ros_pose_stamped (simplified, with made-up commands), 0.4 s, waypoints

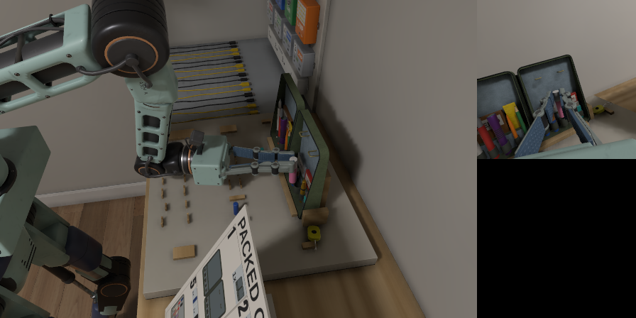R 599 17 131, 96 -26 4, -26 -96 -2, 15. Base. Camera 449 -481 618, 8 73 -68, 99 -15 -4
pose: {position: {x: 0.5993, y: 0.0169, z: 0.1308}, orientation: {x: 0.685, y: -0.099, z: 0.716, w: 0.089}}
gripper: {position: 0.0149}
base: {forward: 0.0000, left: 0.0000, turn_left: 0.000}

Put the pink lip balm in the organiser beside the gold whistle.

pose: {position: {x: 0.6142, y: 0.0160, z: 0.1251}, orientation: {x: 0.692, y: -0.098, z: 0.709, w: 0.090}}
gripper: {position: 0.0100}
base: {forward: 0.0000, left: -0.0001, turn_left: 0.000}
